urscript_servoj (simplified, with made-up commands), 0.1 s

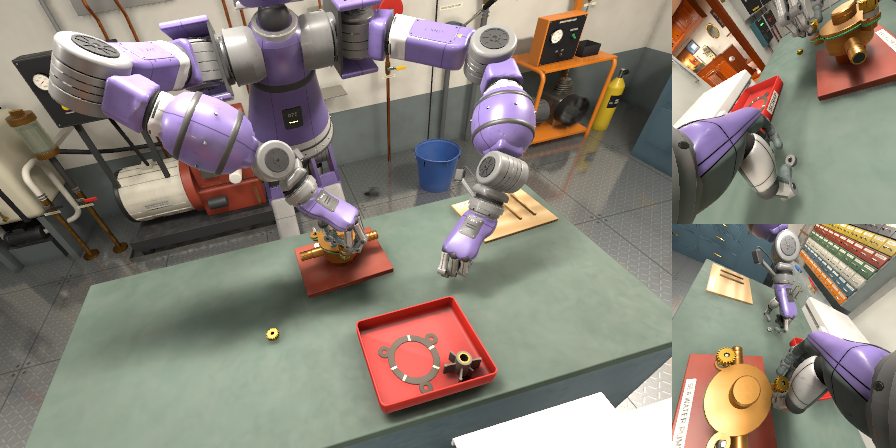R joints 136 26 -132 114 -124 23 -123, 463 5 113, 0 0 -100, 58 81 0, 27, tips 15 26 124, 24 67 126, 6 68 126, -10 40 66. L joints 104 54 -107 83 119 -34 -52, 537 224 19, 0 0 -100, -49 87 0, 15, tips 17 -25 107, 17 -68 107, 7 -43 75, -10 -40 66. Torso joints 434. Base. Camera 952 -94 607, -74 14 -66, 28 95 -12
right: servoj([2.3693, 0.4592, -2.3097, 1.9890, -2.1628, 0.4087, -2.1490])
right: rq_move(184)
right: set_thumb([0.015, 0.026, 0.124])
right: set_index([0.024, 0.067, 0.126])
right: set_middle([0.006, 0.068, 0.126])
right: set_ring([-0.010, 0.040, 0.066])
left: servoj([1.8172, 0.9376, -1.8739, 1.4408, 2.0687, -0.5913, -0.9085])
left: rq_move(214)
left: set_thumb([0.017, -0.025, 0.107])
left: set_index([0.017, -0.068, 0.107])
left: set_middle([0.007, -0.043, 0.075])
left: set_ring([-0.010, -0.040, 0.066])
set_torso([0.434])
set_base([0.000, 0.000, 0.0000])

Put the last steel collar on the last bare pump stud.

right: servoj([2.3450, 0.4743, -2.2829, 1.9904, -2.1611, 0.4359, -2.1635])
right: rq_move(206)
right: set_thumb([0.015, 0.029, 0.124])
right: set_index([0.024, 0.061, 0.126])
right: set_middle([0.006, 0.062, 0.126])
left: servoj([1.7812, 0.9174, -1.8663, 1.4126, 2.0767, -0.5733, -0.9313])
left: rq_move(213)
left: set_thumb([0.017, -0.025, 0.106])
set_torso([0.435])
